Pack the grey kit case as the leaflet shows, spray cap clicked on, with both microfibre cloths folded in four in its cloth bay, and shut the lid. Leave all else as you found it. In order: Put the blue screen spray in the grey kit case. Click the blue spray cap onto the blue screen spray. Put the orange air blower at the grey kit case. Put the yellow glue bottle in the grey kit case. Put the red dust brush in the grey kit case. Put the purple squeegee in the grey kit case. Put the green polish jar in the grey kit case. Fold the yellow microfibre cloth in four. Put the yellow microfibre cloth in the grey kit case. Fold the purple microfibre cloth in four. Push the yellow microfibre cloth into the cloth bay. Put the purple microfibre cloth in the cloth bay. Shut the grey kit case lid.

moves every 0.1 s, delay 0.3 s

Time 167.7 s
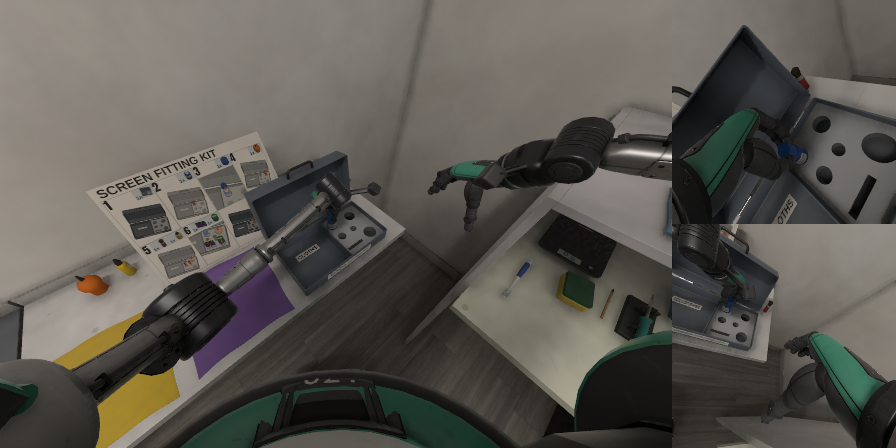C550 R562585341500600500464500593096t515488623i521606624m504606625r487607622l472604602e626515257 L495628374498600501520501402016t515469624i524440625m506438625r490457556l478458551e446584283

hold
hold
hold
L500501501500500500500
hold
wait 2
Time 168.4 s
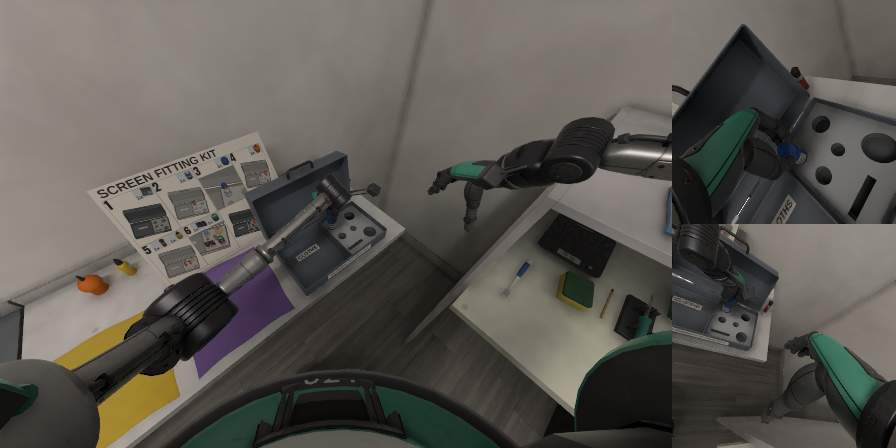C550 R562585341500600500464500593096t515488623i521606624m504606625r487607622l472604602e626515257 L496628374498600501520501402015t515470624i524441625m506438625r490457556l478458551e447584284

hold
L500500500t502480493m500510496
hold
hold
hold
hold
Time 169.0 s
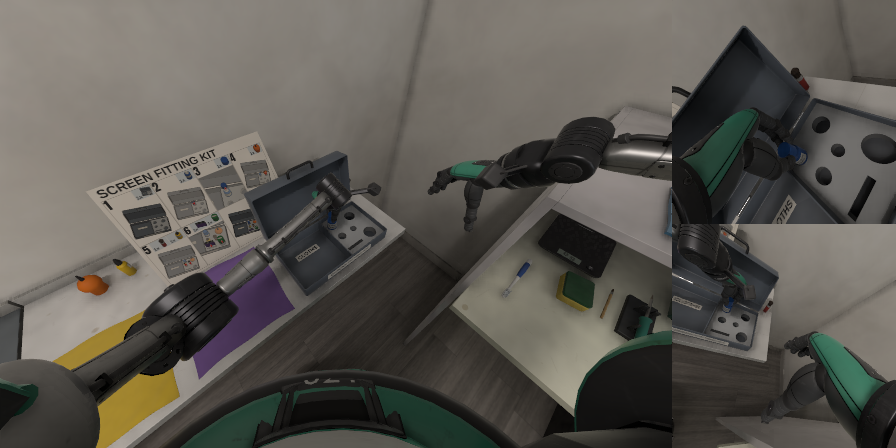C550 R562585341500600500464500593096t515488623i521606624m504606625r487607622l472604602e626515257 L496628374499600501520501402016t515470624i524441625m506438625r490457556l478458551e447584283

Lt502487496i499506498m500507497
Lt500497499i500501499m500502499
Lt500501500i500499500m500499500
Lt500501500i500498500m500498500
Lt500501500i500498500m500498500
Lt500502500i500498500m500498500
Lt500504500i500497500m500497500
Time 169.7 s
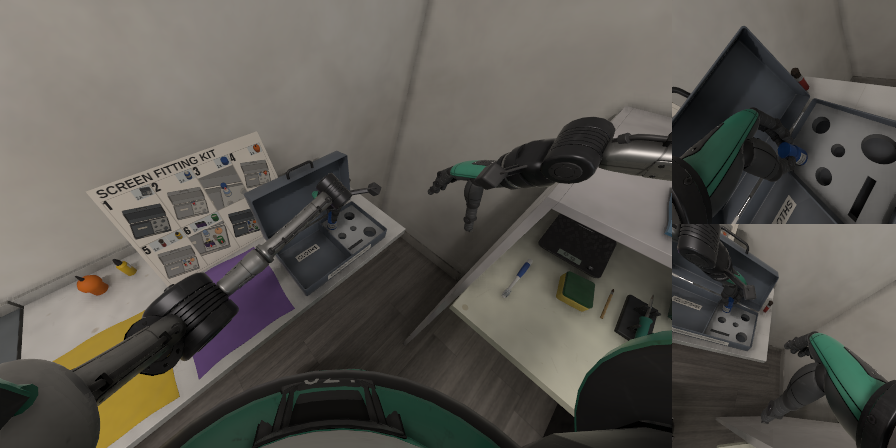C550 R562585341500600500464500593096t515488623i521606624m504606625r487607622l472604602e626515257 L496628374498600501520501402019t515472624i525439625m507437625r490457556l478458551e447584283

Lt500503500
Lt500501500i500496500r500502502l500501502
Lt500499500i499497500r500501504l500501503
L499497499r500503504l501503504
L497488496499500500500t500499500r500501506l501501505
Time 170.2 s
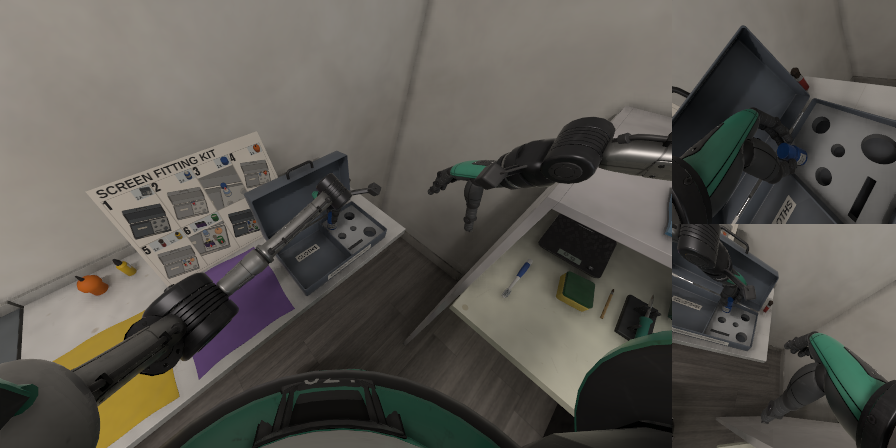C550 R562585341500600500464500593096t515488623i521606624m504606625r487607622l472604602e625515257 L496628374498600501520501402026t515475624i525436625m507433625r490457556l478458551e447584283

L491481489499499500500t500503500i500496500m500496500r500501503
L480481472499495500500t500509500i500490500m500490500r500500502l500500503
L469487456499491500500t500514500i500486500m500486500r500500502
L463493448500487500500t500512500i500488500m500489500l500500502e463518469
L461498446500485500500r500500502e463515468
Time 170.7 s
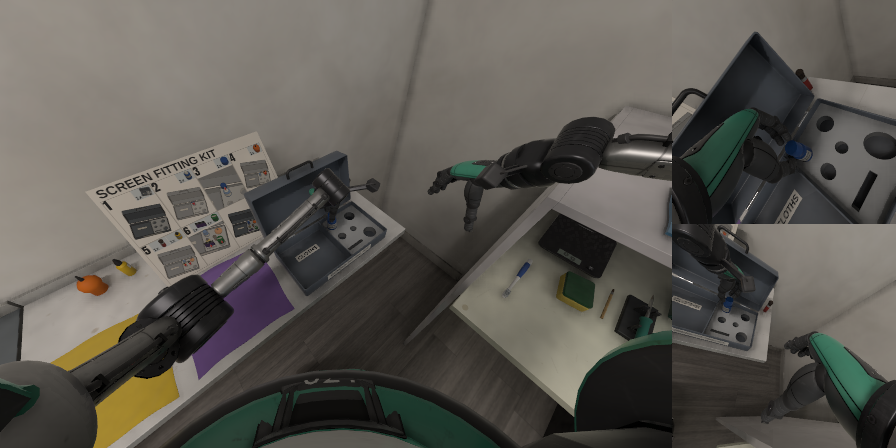C550 R562585341500600500464500593096t515488623i521606624m504606625r487607622l472604602e625515257 L493623371499600500521501402031t515476624i524431625m507430625r490460563l479460557e445584283

L461501445499484500500r500500502e467513465
L461501445498484500500e471511462
L461500446498483500500e472508460
L461501446499483501500
L460501446499483501500
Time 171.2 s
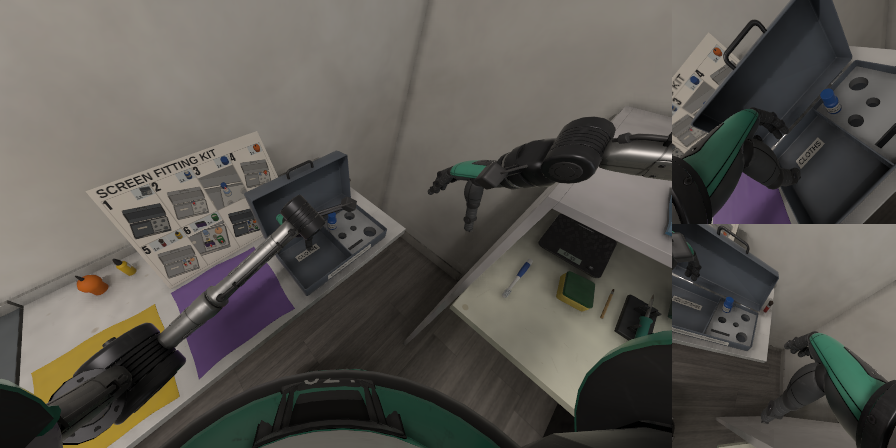C550 R562585341500600499464500593096t515488623i521606624m504606625r487607622l472604602e626515257 L475620345499600501544501410058t515490624i524417625m507417625r490460566l478461559e428593267

L457501449499484500500
L451501455499484500500
L445501464499484500500e466484460
L439501475499484501500e465479465
L436501486499485501500e468476470
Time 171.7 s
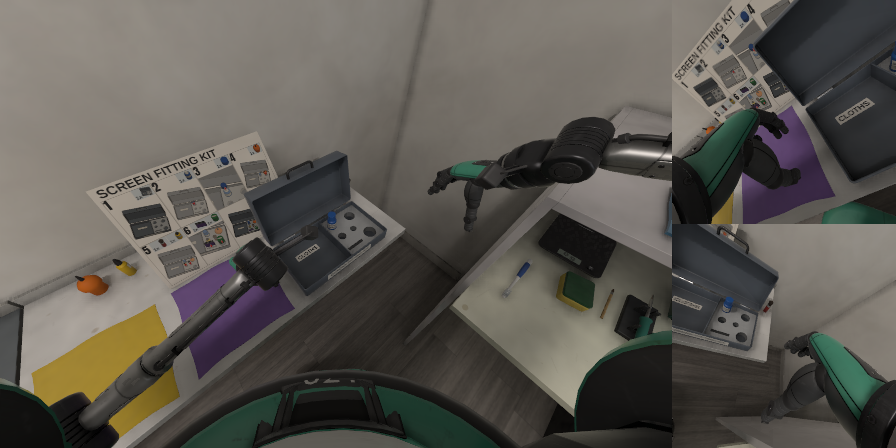C550 R562585341500600500464500593096t515488623i521606624m504606625r487607622l472604602e625515257 L455620318500600500567500426058t515490624i524417625m507417625r490460566l478460559e413595245

L434500496499486500500e473476476
L433500503499488500500
L433500507499489501500
L434500508500489501500
L434500508500489500500
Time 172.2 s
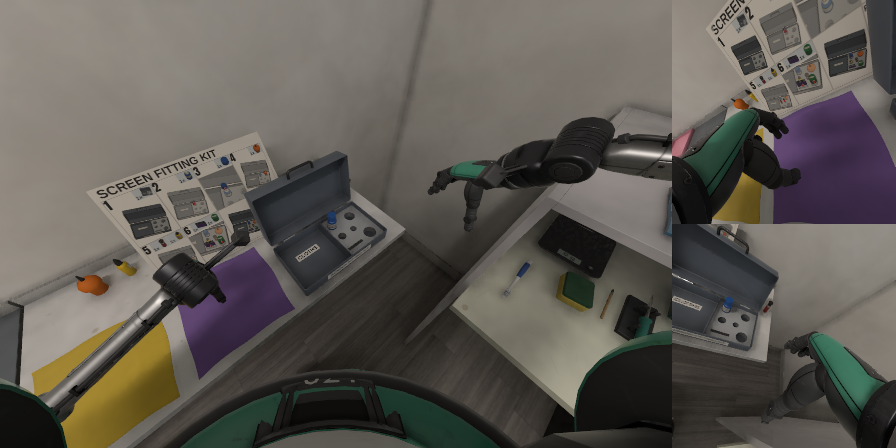C550 R562585341500600500464500593096t515488623i521606624m504606625r487607622l472604602e626515257 L424620309501600500583499445058t515490624i524417625m507417625r490460566l478460559e397584227

L434500508500489500500e490488495
L434499508500489501500e491490500
L434499508500488501500e493493504
L434500508500489501500e494494507
L435500508500489501500e494494511
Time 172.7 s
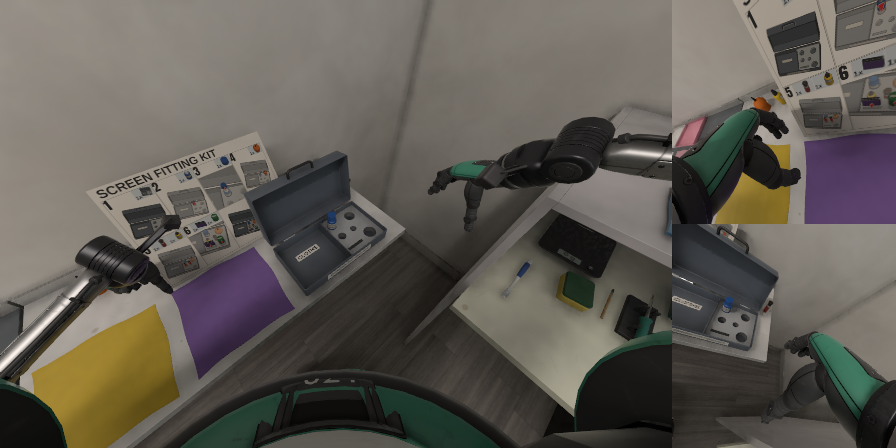C550 R562585341500600500464500593096t515488623i521606624m504606625r487607622l472604602e626515257 L390620313501600499592499462058t515490624i524417625m507417625r490460566l478460559e391577221

L435500508500489501500e493495515
L435500508501489500500e493495518
L436503509501489500500e494494522
L441506508500491501500
L457513506500494501500
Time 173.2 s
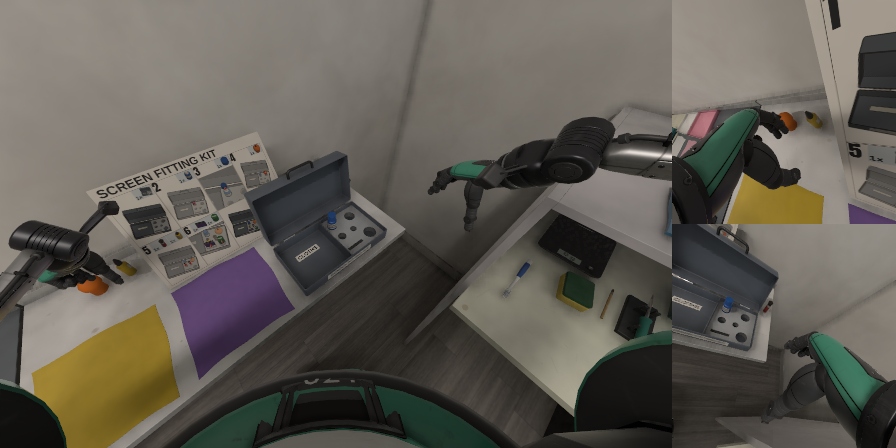C550 R562585341500600500464500593096t515488623i521606624m504606625r487607622l472604602e626515257 L357620317501600499598499480058t515490624i524417625m507417625r490460566l478460559e387573225

L474517503
L490512501
hold
L501501500
L500501500500500501500
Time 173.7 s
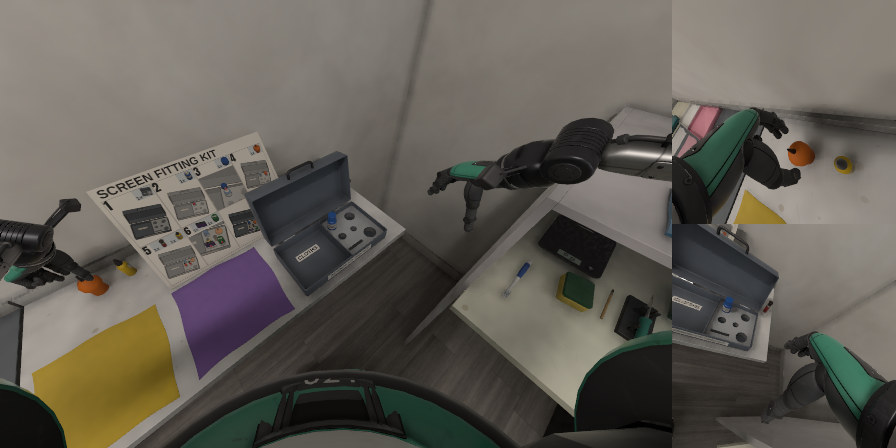C550 R562585341500600500464500593096t515488623i521606624m504606625r487607622l472604602e626515257 L334626319502600499600498492058t515490624i524417625m507417625r490460566l478460559e385572235

hold
hold
L501507500
L501517500
L501523500501500501500
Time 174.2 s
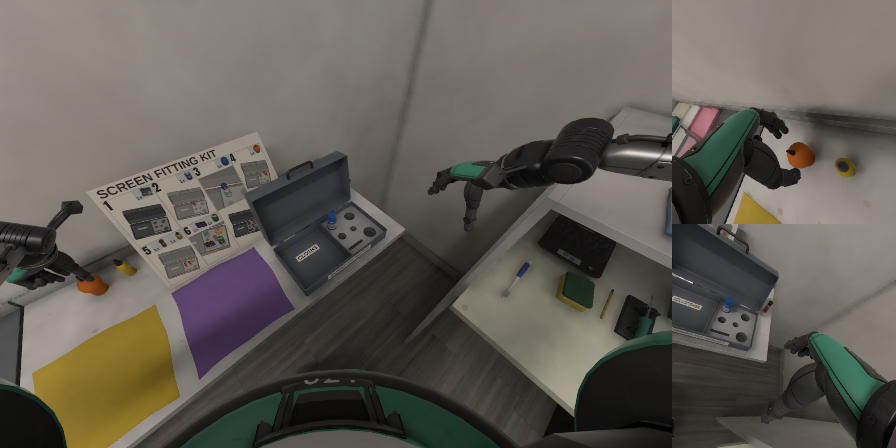C550 R562585341500600500464500593096t515488623i521606624m504606625r487607622l472604602e626515257 L334626319501600499600499492058t515490624i524417625m507417625r490460566l478460559e386572236

L501523501
L501517501
hold
hold
L500500499t500498500i500501500m499501500
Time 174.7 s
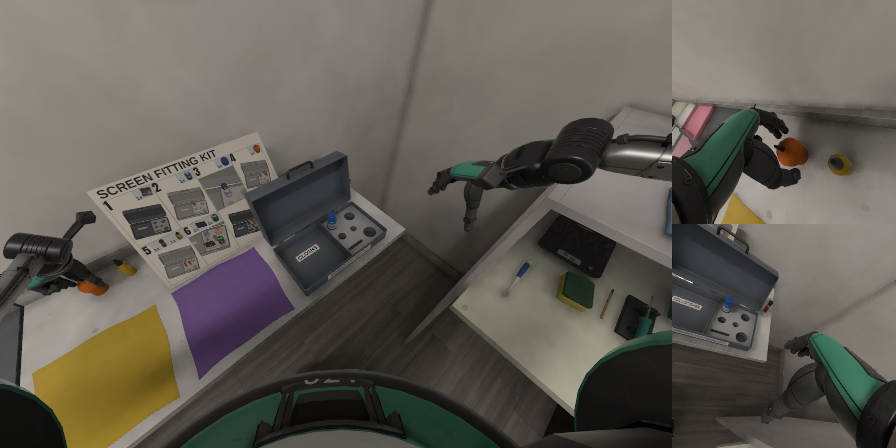C550 R562585341500600500464500593096t515488623i521606624m504606625r487607622l472604602e626515257 L334635319500600500600500491058t515490624i524417625m507417625r490460566l478460559e388575237

L500500499t500494500i500505500m499505500
Lm500505500
Lt500495500i500505500m500505500
Lt500496500i500505500m500505500
Lt500496500i500505500m500505500
